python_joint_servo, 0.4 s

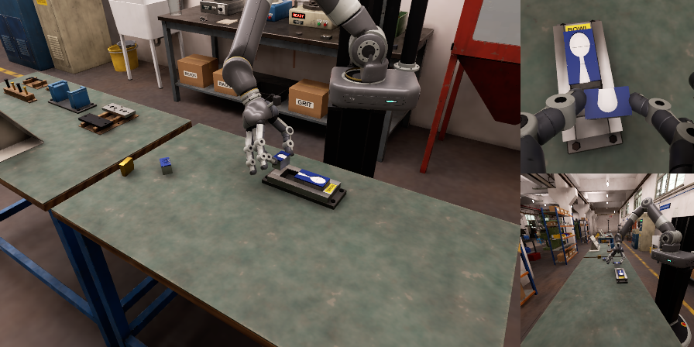R joints 90 39 40 119 7 53 -50, 423 -235 115, 38 53 -76, 82 -57 1, 44, tips 0 -34 176, 30 95 176, 0 32 178, -30 95 176. Torso joints 804. Camera 1383 -95 708, -81 -17 -56, -19 98 -2
arm.servo_j([1.563, 0.673, 0.690, 2.085, 0.131, 0.917, -0.879])
arm.gripper.move(0.044)
arm.move_thumb(0.000, -0.034, 0.176)
arm.move_index(0.030, 0.095, 0.176)
arm.move_middle(0.000, 0.032, 0.178)
arm.move_ring(-0.030, 0.095, 0.176)
torso.move(0.804)

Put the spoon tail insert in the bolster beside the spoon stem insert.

arm.servo_j([1.549, 0.720, 0.684, 2.124, 0.089, 0.878, -0.900])
arm.gripper.move(0.029)
arm.move_thumb(0.000, -0.010, 0.168)
arm.move_middle(0.000, -0.005, 0.163)
